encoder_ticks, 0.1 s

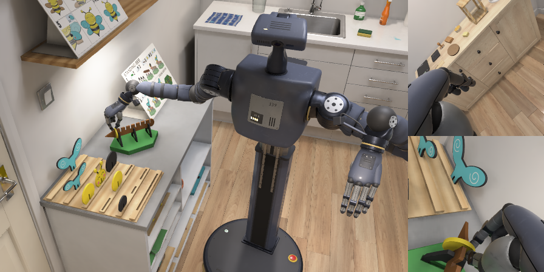R joints -43 28 75 84 72 -60 -33, 113 -737 113, 9 -3 -100, 81 -58 9, 0, tips 15 39 124, 16 55 125, 7 45 63, -10 43 56, -22 41 51. L joints 56 79 -17 125 83 -98 38, 422 358 457, 0 0 -100, -100 0 0, 96, tips 15 12 123, 21 -106 124, 4 -106 125, -13 -107 122, -28 -104 102. Torso joints 790. Base. Camera 1286 347 1223, -71 -36 -60, -46 89 2
1557,2370,2905,3006,2866,1366,1667,0,15,39,124,16,55,125,7,45,63,-10,43,56,-22,41,51,2688,2942,1853,3472,2987,931,2482,96,15,12,123,21,-106,124,4,-106,125,-13,-107,122,-28,-104,102,790,0,0,2048

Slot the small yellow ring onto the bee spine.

1558,2371,2905,3006,2866,1367,1668,0,15,38,124,16,57,125,7,45,63,-10,42,56,-22,41,50,2689,2942,1853,3472,2987,930,2483,96,15,12,123,21,-106,124,4,-106,125,-13,-107,122,-28,-104,102,789,0,0,2048
